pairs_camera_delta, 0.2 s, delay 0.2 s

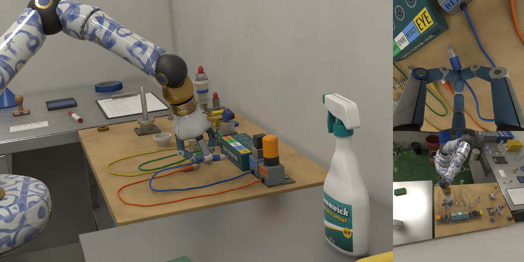R 22 72 1528, 31 81 49, -61 57 -55, 0, tips 0 -7 130, 11 5 132, -4 3 130. Base. Camera 535, -9 -96 -28

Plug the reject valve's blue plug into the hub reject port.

position x=+0 y=-10 z=-3 rotation rx=-3.4 ry=-7.9 rz=-8.6 grip=+8 thumb thumb_x=+0 thumb_y=+14 thumb_z=-11 index index_x=-24 index_y=-13 index_z=-21 middle middle_x=+17 middle_y=-10 middle_z=-18 | base forward=+0 left=+0 turn_left=+0.0
